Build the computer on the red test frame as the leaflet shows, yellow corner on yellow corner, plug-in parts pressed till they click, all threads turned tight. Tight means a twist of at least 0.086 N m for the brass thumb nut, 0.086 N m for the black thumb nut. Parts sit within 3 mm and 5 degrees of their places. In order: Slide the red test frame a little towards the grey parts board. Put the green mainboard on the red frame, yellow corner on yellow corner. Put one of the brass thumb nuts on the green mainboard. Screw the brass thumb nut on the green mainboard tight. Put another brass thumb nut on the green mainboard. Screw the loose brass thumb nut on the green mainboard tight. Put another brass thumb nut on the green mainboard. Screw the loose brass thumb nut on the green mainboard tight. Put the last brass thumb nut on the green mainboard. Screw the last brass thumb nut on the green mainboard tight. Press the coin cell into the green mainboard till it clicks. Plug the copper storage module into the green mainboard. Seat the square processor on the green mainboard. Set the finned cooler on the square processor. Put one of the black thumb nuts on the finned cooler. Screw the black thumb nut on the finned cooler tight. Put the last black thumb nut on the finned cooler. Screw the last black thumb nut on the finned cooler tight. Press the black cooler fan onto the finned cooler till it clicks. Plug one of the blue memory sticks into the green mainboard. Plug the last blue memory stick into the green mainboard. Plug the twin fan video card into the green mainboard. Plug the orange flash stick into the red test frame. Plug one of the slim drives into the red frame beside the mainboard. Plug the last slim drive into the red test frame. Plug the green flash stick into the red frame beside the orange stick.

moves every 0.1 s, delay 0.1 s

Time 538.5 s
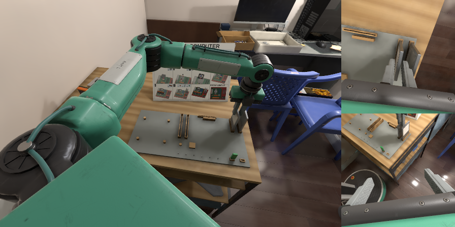C548 R616574276461572557580495560110e637535152 L570620357500600500599500486016e477557367 E540547

L498506499
L499501500
hold
hold
hold
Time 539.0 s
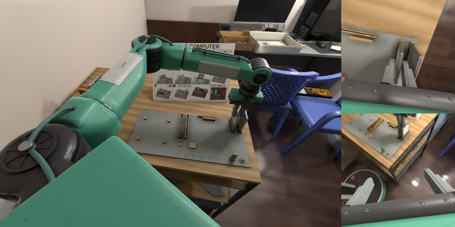C547 R616574276461572557580495560110e638536152 L570622357500600500599500486016e477557367 E540547

L499499500500500500484
hold
hold
hold
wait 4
